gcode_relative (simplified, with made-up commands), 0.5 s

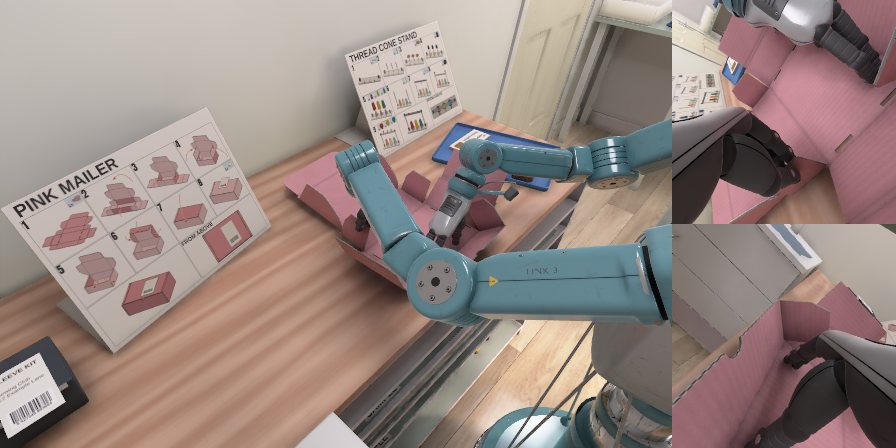R 454 41 15, 1 1 -100, 5 100 1, 96, tips 15 -12 123, 21 104 125, 5 108 124. L 603 130 67, 26 17 -95, -3 99 17, 0, tips 15 -39 124, 22 -52 125, 5 -52 125. Base. Camera 157 703 698, 51 -56 -65, -74 -67 0

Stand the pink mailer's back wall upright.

T1 G91 G1 X0.0 Y0.0 Z0.0 A0.0 B0.0 C0.0 S95.9
T1 M100 (middle) -1.2 -1.4 1.9
T2 G91 G1 X-38.1 Y0.0 Z-5.5 A0.4 B-4.1 C0.1 S0.0
